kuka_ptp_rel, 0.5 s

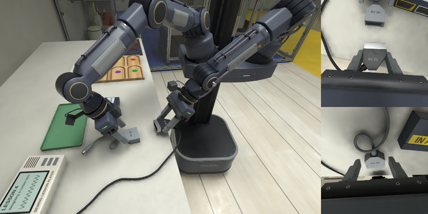R joints 32 61 -21 43 18 87 29, 495 -500 843, -12 43 -89, -96 -26 0, 65. L joints -37 85 18 62 -35 19 -8, 451 -360 834, 17 -59 -79, -96 -27 0, 51. Torso joints 532. Camera 889 -399 1284, -76 5 -64, 4 100 2

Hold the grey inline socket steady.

R: PTP_REL {A1 1.58, A2 1.65, A3 0.84, A4 -3.72, A5 0.90, A6 3.70, A7 -0.12}
L: GRIP(41.1)
